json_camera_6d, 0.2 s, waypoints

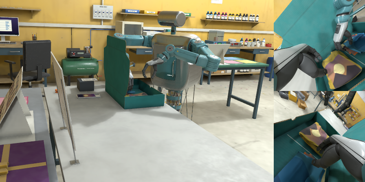R -58 -23 1948, -7 95 30, 36 31 -88, 35, tips 15 22 125, 21 72 125, 4 71 125. L 79 -99 1820, -22 95 21, 91 13 38, 38, tips 15 -20 124, 21 -73 125, 4 -73 125. Base. Camera 568, 5 -96 -27
{"right": {"position": [-0.058, -0.023, 1.948], "rotation": [0.931, -0.051, 0.361, 0.358, 0.307, -0.882], "gripper": 0.035, "thumb": [0.015, 0.022, 0.125], "index": [0.021, 0.072, 0.125], "middle": [0.004, 0.071, 0.125]}, "left": {"position": [0.079, -0.099, 1.820], "rotation": [-0.340, -0.272, 0.900, 0.915, 0.126, 0.384], "gripper": 0.038, "thumb": [0.015, -0.020, 0.124], "index": [0.021, -0.073, 0.125], "middle": [0.004, -0.073, 0.125]}, "base": [0.000, 0.000, 0.000]}

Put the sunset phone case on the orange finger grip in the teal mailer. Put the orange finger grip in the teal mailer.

{"right": {"position": [-0.056, -0.040, 1.945], "rotation": [0.936, -0.051, 0.348, 0.346, 0.300, -0.889], "gripper": 0.035, "thumb": [0.015, 0.022, 0.124], "index": [0.021, 0.072, 0.125], "middle": [0.004, 0.072, 0.126]}, "left": {"position": [0.080, -0.099, 1.820], "rotation": [-0.340, -0.272, 0.900, 0.915, 0.127, 0.384], "gripper": 0.038, "thumb": [0.015, -0.020, 0.124], "index": [0.021, -0.072, 0.125], "middle": [0.004, -0.073, 0.125]}, "base": [0.000, 0.000, 0.000]}
